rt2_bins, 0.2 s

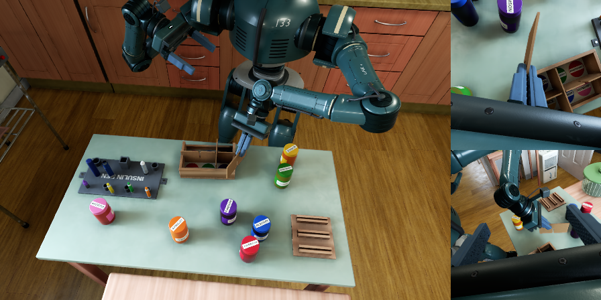R 349 -95 433, 3 92 -40, 100 -1 4, 110. L 414 67 173, 56 -9 -82, -15 -99 0, 2. Base. Camera 934 245 909, -55 -24 -80, -42 91 1

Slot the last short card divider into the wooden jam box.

0 128 128 128 128 128 128 0 123 92 127 129 127 157 255 128 128 128
